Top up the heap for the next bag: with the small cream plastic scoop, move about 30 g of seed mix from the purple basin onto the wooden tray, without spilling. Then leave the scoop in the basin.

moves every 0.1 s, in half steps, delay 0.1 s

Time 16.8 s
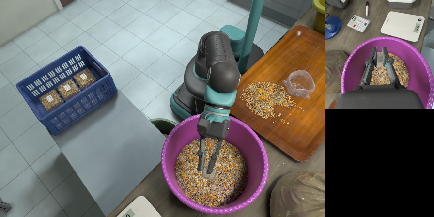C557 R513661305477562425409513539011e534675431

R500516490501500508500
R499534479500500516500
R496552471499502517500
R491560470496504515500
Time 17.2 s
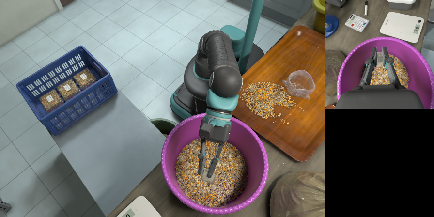C557 R513666302473560425408507539011e535674432

R490564477496504512500
R493558489495504509500
R504542511495502506500
R515532533
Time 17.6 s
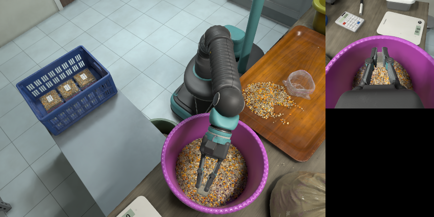C557 R512679298466556424409500541011e537670437

R529514565499498502500
R540506587503498500500
R545500601504498498500
R543504602508498496500
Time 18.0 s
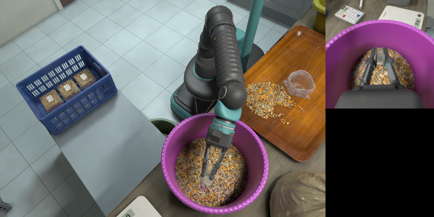C557 R519682313466554423408500540011e540657457

R540502600509498495500
R536502591511500493500
R531500569511498496500
R523500545511498499500
